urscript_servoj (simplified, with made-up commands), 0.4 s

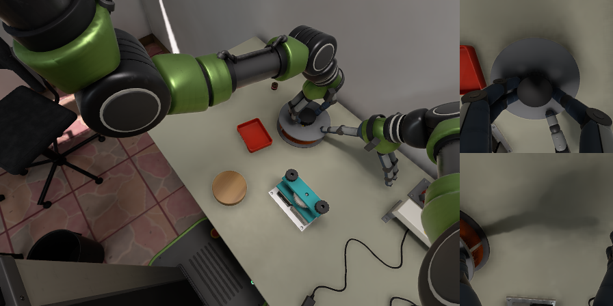R joints -13 21 48 45 -70 81, 541 -38 32, 0 3 -100, 9 -100 -3, 126, tips 0 -105 125, 12 102 129, -12 101 129. L joints -10 2 80 14 -44 157, 526 127 65, 0 1 -100, 90 -43 -1, 45, tips 0 30 144, 12 -31 146, -12 -32 146. Torso joints 825. Base. Camera 109 -34 588, 29 35 -89, 77 -64 -1
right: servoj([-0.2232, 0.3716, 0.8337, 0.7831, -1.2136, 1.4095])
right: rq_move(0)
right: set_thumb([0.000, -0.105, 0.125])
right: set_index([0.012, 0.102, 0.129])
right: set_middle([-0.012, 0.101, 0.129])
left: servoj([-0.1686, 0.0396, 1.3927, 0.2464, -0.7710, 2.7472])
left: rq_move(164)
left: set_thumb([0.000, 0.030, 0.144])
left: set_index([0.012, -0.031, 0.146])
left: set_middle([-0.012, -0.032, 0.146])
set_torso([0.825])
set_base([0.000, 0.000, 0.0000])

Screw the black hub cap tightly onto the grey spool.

right: servoj([-0.2367, 0.3797, 0.8162, 0.7557, -1.1958, 1.4279])
right: set_thumb([0.000, -0.101, 0.128])
right: set_middle([-0.012, 0.102, 0.129])
left: servoj([-0.0832, 0.1120, 1.2966, 0.6482, -1.0684, 1.9478])
left: rq_move(194)
left: set_thumb([0.000, -0.001, 0.132])
left: set_index([0.012, -0.002, 0.137])
left: set_middle([-0.012, -0.003, 0.136])
set_base([0.000, 0.000, 0.0001])
